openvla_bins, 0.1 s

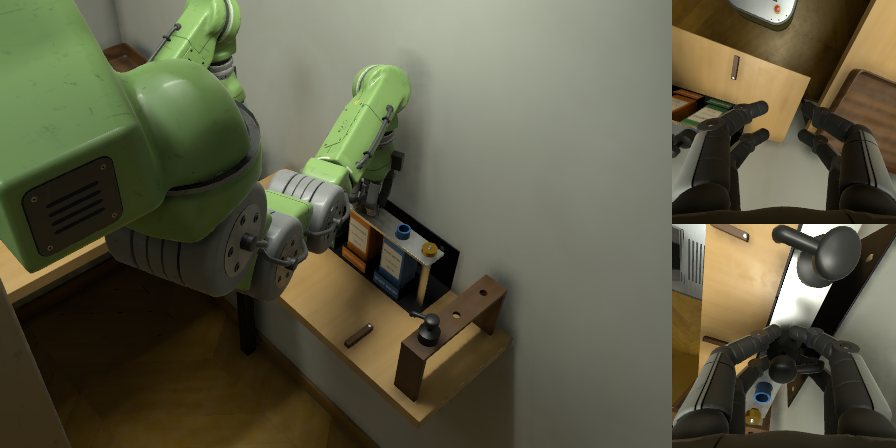R 62 -39 1364, -4 71 70, 42 -63 66, 7, tips 20 -10 144, 18 13 145, -18 15 145, -18 -16 146. L -212 -157 1363, -4 70 71, -88 -37 31, 36, tips 19 26 146, 18 -25 147, -18 -25 147, -18 25 146. Base. Camera 1089, 5 -71 -71

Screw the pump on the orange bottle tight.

128 128 128 128 128 128 100 128 125 128 128 130 128 128 130 128 128 126 128 128 128 128 128 128 128 72 128 128 128 128 128 128 128 128 128 128 128 128 128 128 128
